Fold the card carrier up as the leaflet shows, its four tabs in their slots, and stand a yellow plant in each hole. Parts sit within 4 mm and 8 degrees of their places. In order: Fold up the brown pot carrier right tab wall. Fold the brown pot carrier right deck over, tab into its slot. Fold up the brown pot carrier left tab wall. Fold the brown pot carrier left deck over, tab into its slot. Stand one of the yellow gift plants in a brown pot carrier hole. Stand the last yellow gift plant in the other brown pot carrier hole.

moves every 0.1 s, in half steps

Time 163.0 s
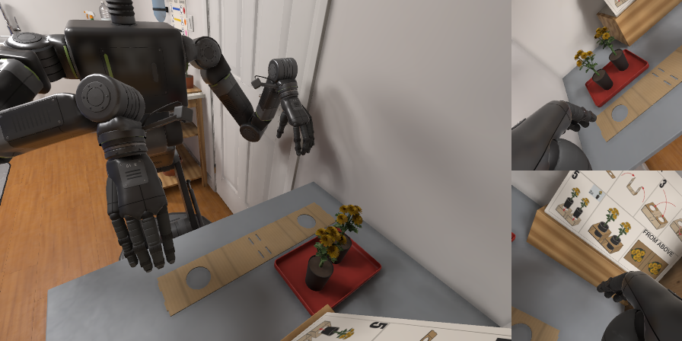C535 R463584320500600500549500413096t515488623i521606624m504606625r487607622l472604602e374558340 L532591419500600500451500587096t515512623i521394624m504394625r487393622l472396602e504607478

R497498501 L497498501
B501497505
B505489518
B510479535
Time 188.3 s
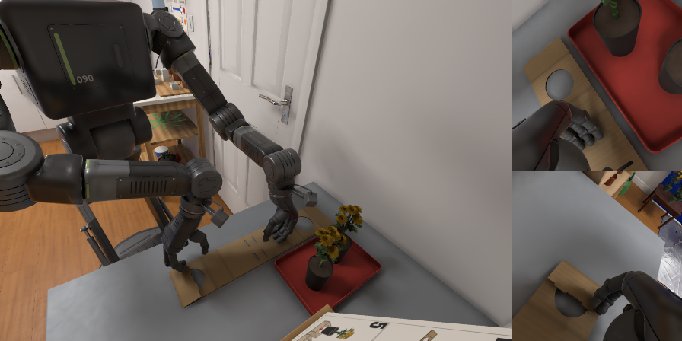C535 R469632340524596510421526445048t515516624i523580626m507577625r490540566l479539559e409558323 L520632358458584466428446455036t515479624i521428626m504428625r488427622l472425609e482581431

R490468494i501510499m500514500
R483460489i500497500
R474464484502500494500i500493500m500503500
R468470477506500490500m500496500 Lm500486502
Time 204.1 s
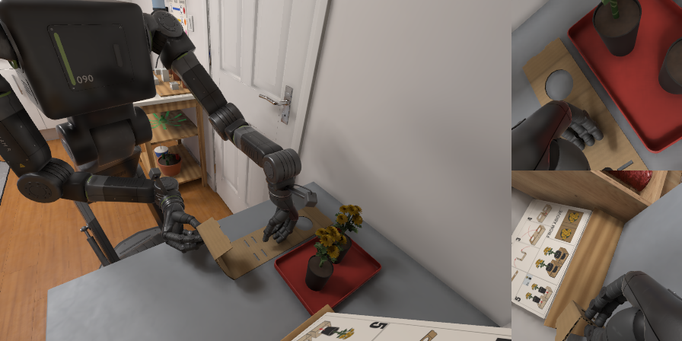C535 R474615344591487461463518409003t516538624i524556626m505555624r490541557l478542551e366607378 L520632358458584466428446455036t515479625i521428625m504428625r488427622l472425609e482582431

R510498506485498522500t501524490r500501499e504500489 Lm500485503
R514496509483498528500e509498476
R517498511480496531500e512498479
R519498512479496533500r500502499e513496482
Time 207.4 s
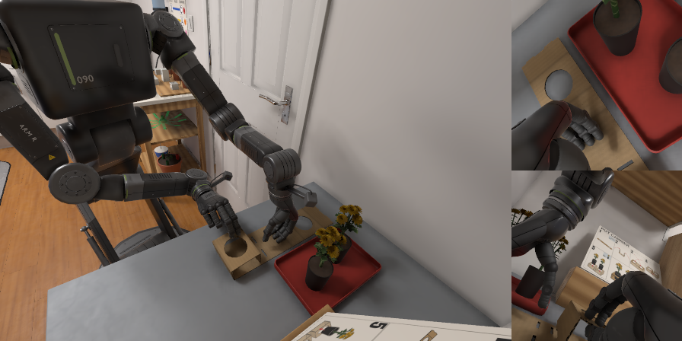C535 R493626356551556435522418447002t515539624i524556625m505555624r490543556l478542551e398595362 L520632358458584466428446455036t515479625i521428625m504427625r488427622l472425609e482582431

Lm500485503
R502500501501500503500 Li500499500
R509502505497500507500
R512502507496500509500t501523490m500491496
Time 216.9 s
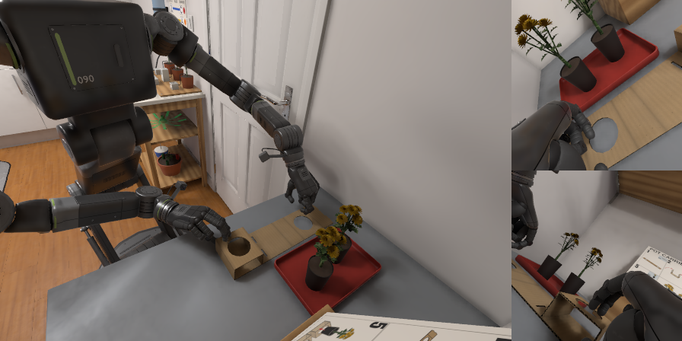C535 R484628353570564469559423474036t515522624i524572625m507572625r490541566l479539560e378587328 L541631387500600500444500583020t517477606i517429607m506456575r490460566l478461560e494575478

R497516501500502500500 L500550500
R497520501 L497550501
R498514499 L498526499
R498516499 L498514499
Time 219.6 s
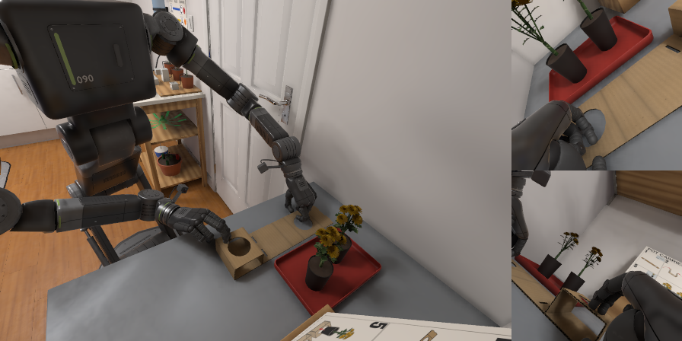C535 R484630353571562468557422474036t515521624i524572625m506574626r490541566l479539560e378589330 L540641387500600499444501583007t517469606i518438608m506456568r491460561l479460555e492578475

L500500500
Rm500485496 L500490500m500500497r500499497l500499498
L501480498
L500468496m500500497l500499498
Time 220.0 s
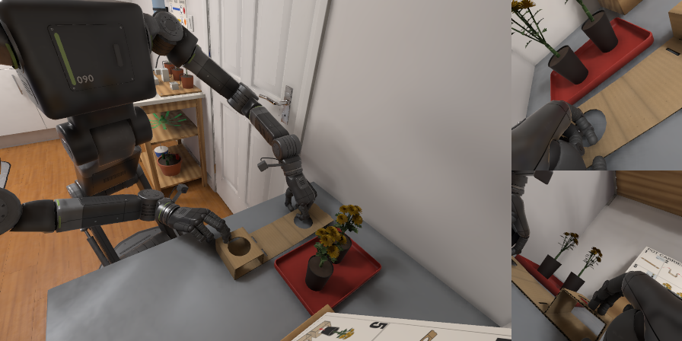C535 R484630353571562468557422474036t515521624i524571626m506573626r490541566l479539560e378589330 L540638387500600500444500583007t517469607i518438608m506456565r491459558l479459553e492577476

L496466494503500499500r499499498
Ri500495499m499485495 L494468493505500491500
L494474493510500485500m500499499r499499499l500499499
L492478493512500481500
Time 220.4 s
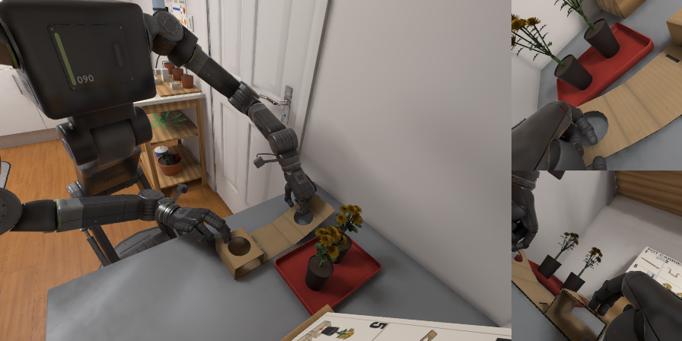C535 R484630353571562468557422474036t515521624i524571626m506573626r490541566l479539560e378589330 L539633387507600504444500583007t517469607i518438608m506456563r490458556l478458551e493576476

Rm500485495 L493480491513500482500
Ri500496499 L493482491513500482500r500499499
L493482491514500480500
L490482492514500480500
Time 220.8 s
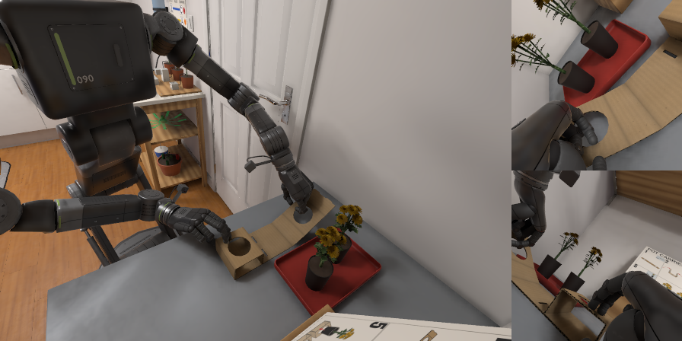C535 R484630353571562468557422474036t515521624i524571625m507573625r490541566l479539560e378589330 L538629386520597514444500583008t517469607i518438608m506455563r490458556l478458551e492577474

Ri499497499m499484495 L490482492514500480500
L486482491516500476500
L485482488519500473500
L482482487520500471500
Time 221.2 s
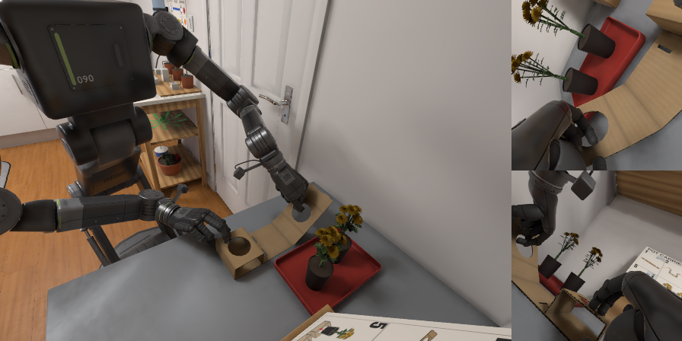C535 R484630353571562468557422475036t515521624i523571625m506573625r490541566l479539560e378589330 L536626385536590525444500583008t517469607i518438608m506455563r490457555l478458551e492578471

Ri500497500 L483482487519500473500
L489488489512500481500
Ri500498500 L496494494
hold
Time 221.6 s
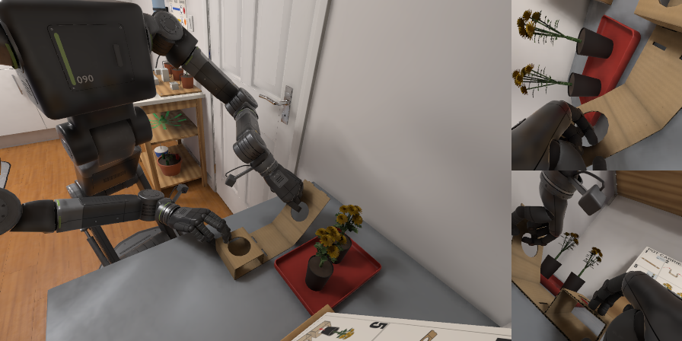C535 R484630353571562468557422475036t515521624i524571625m506573625r490541566l479539560e378589330 L535624383546584530444500583008t517469607i518438608m506455563r490457555l478458551e491580467

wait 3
Ri500498500m499483495 L501500498
L503500499
hold
Ri500498500 L501500498
Rm500483494
hold
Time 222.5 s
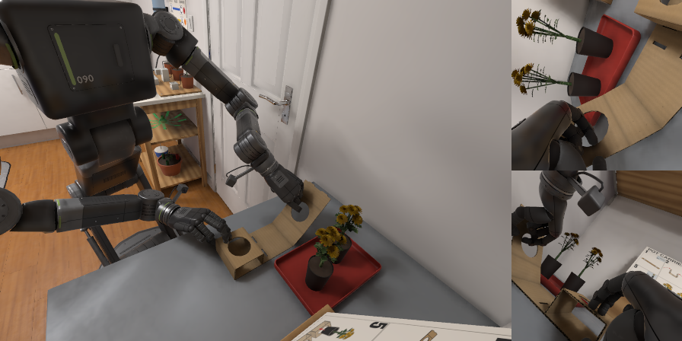C535 R484630353571562468557422475036t515521624i524572625m506573625r490541566l479539560e378589330 L535624384546584530444500583008t517469607i518438608m506455563r490457555l478458551e491580467

L503502499498500506500t500494497i501506497e507492505
Ri500499500m500482494 L506504502493500512500t501500500i500501500
L510508506488500519500t500501500i500499500
Rm499482494 L510510506485500522500t500502500i500498500
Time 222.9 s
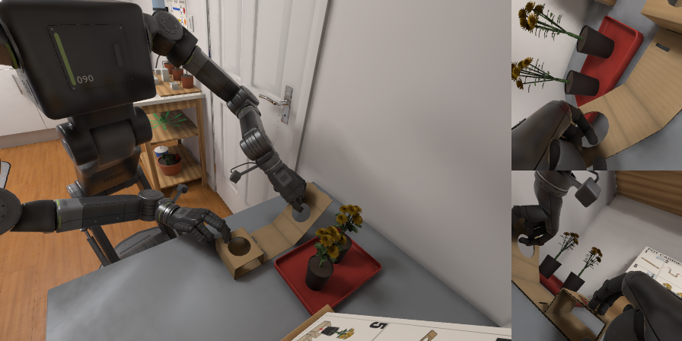C535 R484630353571562468557422475036t515521624i524572625m507573625r490541566l479539560e378589330 L536625384538589526444500583008t518470607i518438608m506455563r490457555l478458551e492578469

L512512507485500522500t500503501i500497500
L510512506485500522500t499507500i499492500m500501505r500500503l500502504
L510512506485500522500t499511500i499488500m500502507r500501504l500501503
L511512504485500522500t497510499i498487499m500502508r500502507l501502506
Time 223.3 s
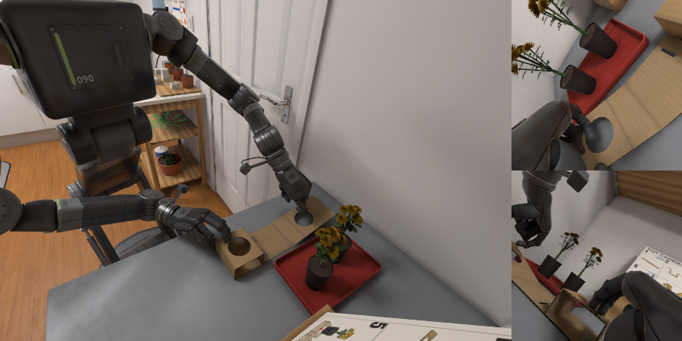C535 R484630353571562468557422475036t515521624i524572625m506573625r490541566l479539560e378589330 L538628385523596516444500583022t517479607i517428608m506457568r490458559l478459554e493577473

L511514504486500520500t498507500m500500506r500501504l501500503
Rm499481494 L509514505487500518500t500503500m500499504r500500504l500500503
L507514505487500518500i500499500r500500502l500500502
L507512503488500519500r500500502
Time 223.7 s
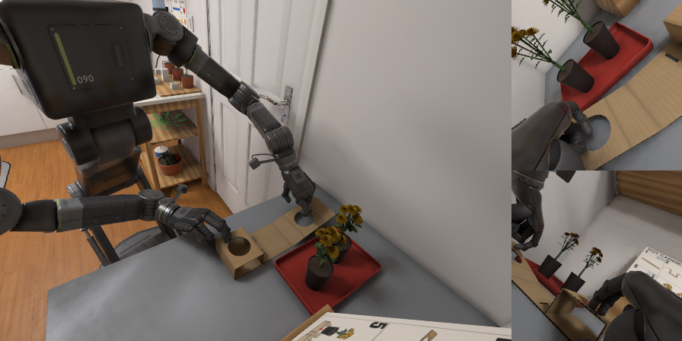C535 R484630353571562468557422475036t515521624i524572625m506573625r490541566l479539560e378589330 L539631386510599507444500583030t516484607i516422607m506456573r490459564l478460558e493576475

L507514503489500517500m500500501r500500502
L507516503489500517500r500500502l500500501
L506500502491500512500
L506468502495500507500r500501501
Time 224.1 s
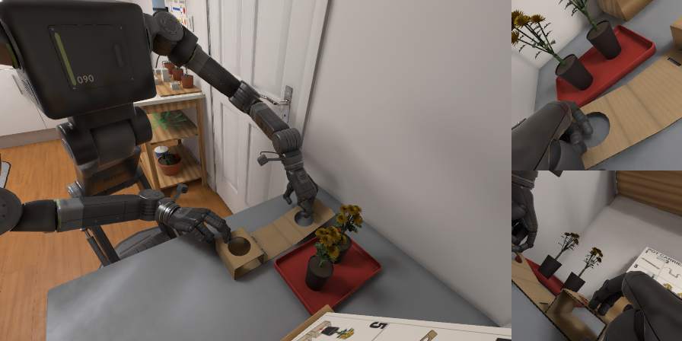C535 R484630353571562468557422475036t515521624i524572625m506573625r490541566l479539560e378589330 L540633387500600500444500583030t516484607i516422607m506456574r490459566l478460559e493576476

Rm500481493 L504442501l501501501
L504432501
L502446501
L501470498
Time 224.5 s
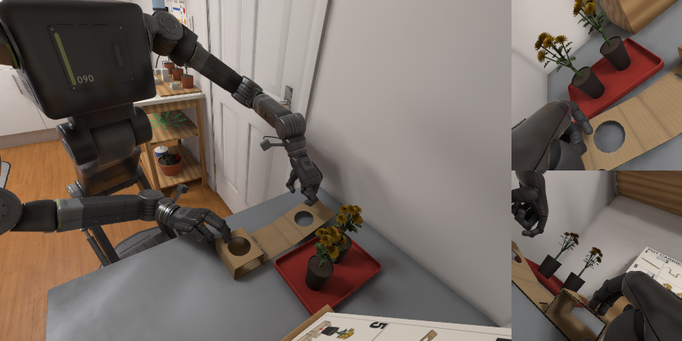C535 R484630353571562468557422475036t515521624i524572625m506573625r490541566l479539560e378589330 L541621387500600500444500583030t516484607i516422607m506456574r490460566l479461560e496572479

Rm499480493 L499492497
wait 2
Ri500499499 Lt500501501i500499502m500500501
Lt501505508i500494510m499499512
Lt501514515i502483516m498486535
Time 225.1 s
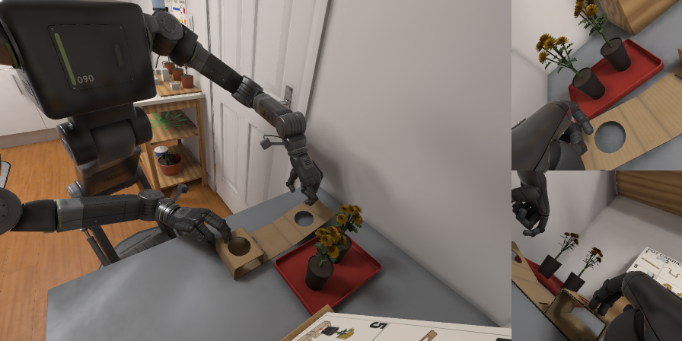C535 R484630353571562468557422475036t515521624i524572625m506573625r490541566l479539560e378589330 L541621387500600500444500583032t516485609i516420611m506457577r490460566l479461560e496571479

Lt498522515i505477514m499463547
Lt499522508i507483507m501443537
Lm502451517
Ri500500501m500480494 Lt500507499i504497499m502471502
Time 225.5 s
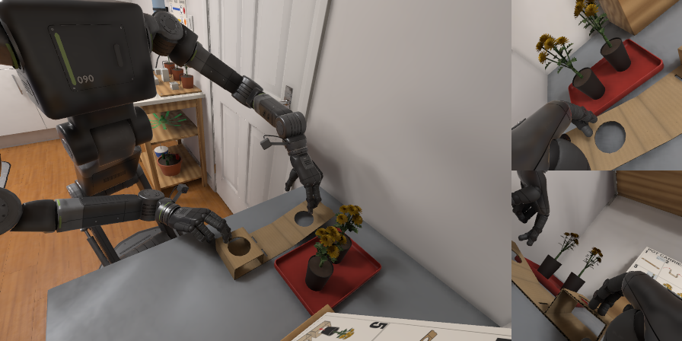C535 R484630353571562467557422475036t515521624i524572625m506572625r490541566l479539560e378589330 L541621387500600500444500583094t516509624i522397625m506405626r490460566l479461560e496571479

Lm500489499
hold
Ri499499500 Li500499500
hold
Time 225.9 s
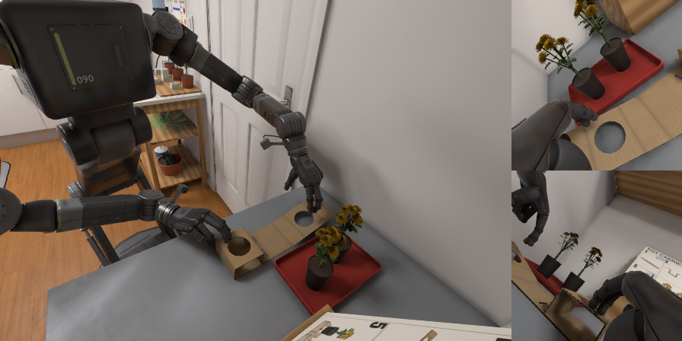C535 R484630353571562467557422475036t515521624i524573626m507573625r490541566l479539560e378589330 L541621387500600500444500583096t515512623i524394624m506394625r490460566l479461560e496571479

L504498500499492502500t500495501i500511501m500506500
L509494504500478504500t500489501i500515501m500511500
L512492507501466509500t499488501m500512500
L512490507503462510500t499487500i500510500m500512500
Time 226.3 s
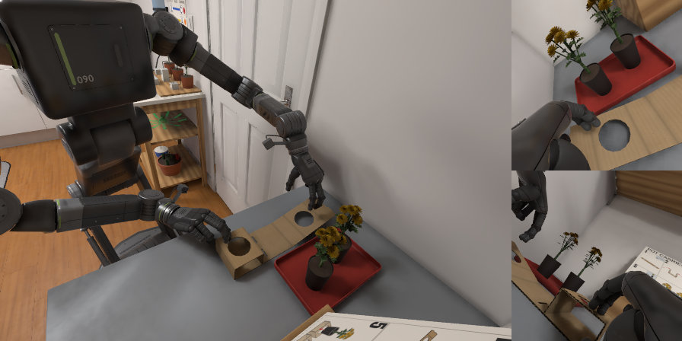C535 R484630353571562467556422474036t515521624i523573626m507573625r490541566l479539560e378589330 L542620388497600500434498575082t515503624i524408625m506404625r490460566l479461560e496572478

Rm498479493 L512490507501460509500t500488500i500512500m500512500
Ri501498499 L515488506501460509500t500487500i500513500m500512500e502498488
L514490508500460511500t500487500i500511500m500512500
Ri501498500 L514490508502462511500t500490500i500505500m500510500
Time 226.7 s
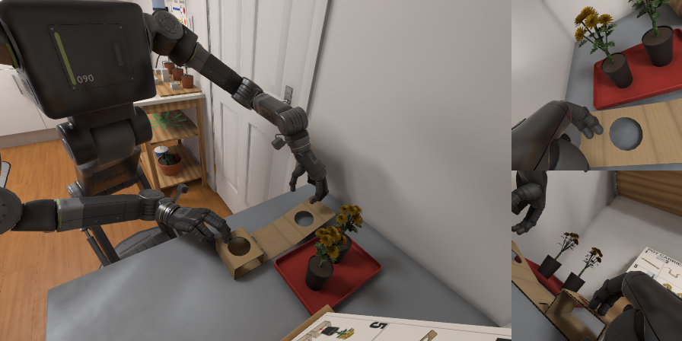C535 R484630353571562467557422475036t515521624i524572625m506572625r490541566l479539560e378589330 L544618390491600498418494557056t515490624i524420625m506417625r490460566l479461560e496572476

L512492507503462510500t500497500i500503500m500505500
L515490506501462509500t500498500m500503500
L514490508501460509500t500497500i500503500m500502500
L514490508501460509500t501486498i499508499m500507498r500499498l500499498
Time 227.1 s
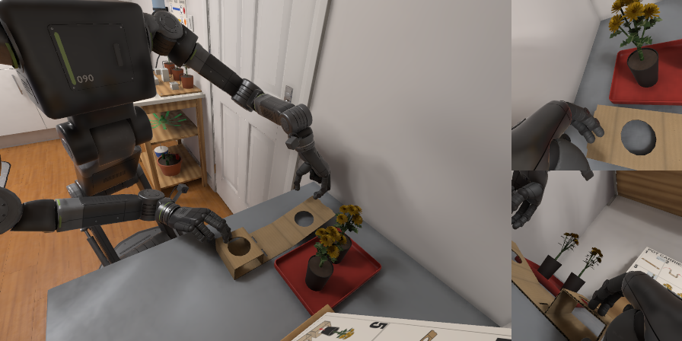C535 R484630353571562468557422475036t515521624i524572626m506572625r490541566l479539560e378589330 L547616392484599495406486530043t515482624i524425625m506425625r490460566l479461560e496573472

Ri499499500 L512490507502462511500t500497500i500502500m500502500r500499500l500499500
L514490508502462511500t500502500i500498500m500499500r500500501l500500501
L512492507502462511500r500500501l500501501
L512490507501462509500
